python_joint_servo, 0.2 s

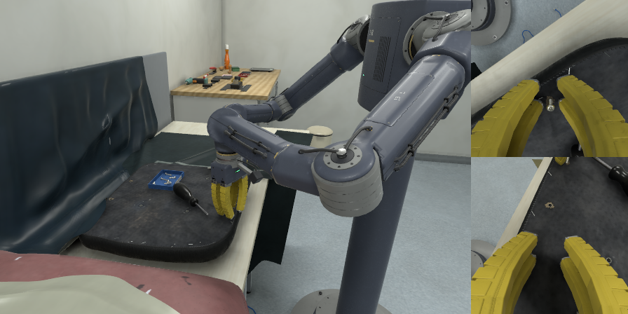R joints 36 30 -53 101 -121 71 -65, 522 3 95, 1 77 -64, 100 1 2, 31. L joints 56 39 -72 104 -154 116 162, 533 217 86, -4 3 -100, 64 77 0, 20. Camera 548 957 563, -3 -92 -39, -100 3 1
right.servo_j([0.626, 0.517, -0.925, 1.760, -2.111, 1.236, -1.139])
right.gripper.move(0.031)
left.servo_j([0.970, 0.681, -1.250, 1.817, -2.691, 2.026, 2.825])
left.gripper.move(0.020)

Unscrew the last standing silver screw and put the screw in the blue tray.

right.servo_j([0.621, 0.514, -0.927, 1.749, -2.107, 1.236, -1.143])
right.gripper.move(0.030)
left.servo_j([0.971, 0.681, -1.250, 1.815, -2.690, 2.026, 2.824])
left.gripper.move(0.019)
